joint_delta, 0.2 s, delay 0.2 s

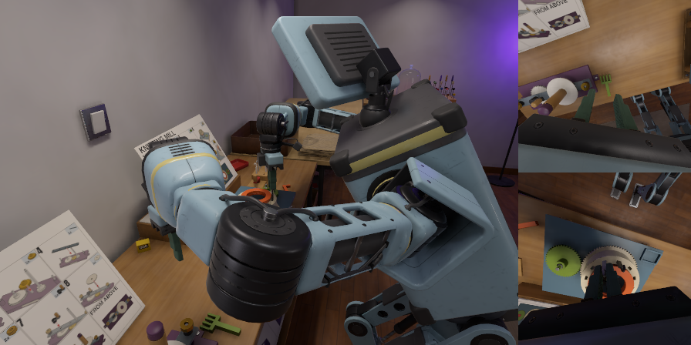R joints 122 37 -82 120 -84 96 -127, 419 -125 157, -1 3 -100, -51 86 3, 8. L joints 150 57 -109 107 -73 91 17, 484 310 211, -1 -1 -100, -49 -87 1, 34. Torso joints 361. Base. Camera 168 761 620, 29 -86 -41, -95 -30 -4

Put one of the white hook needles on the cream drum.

R489501493503485493500497 B500500500
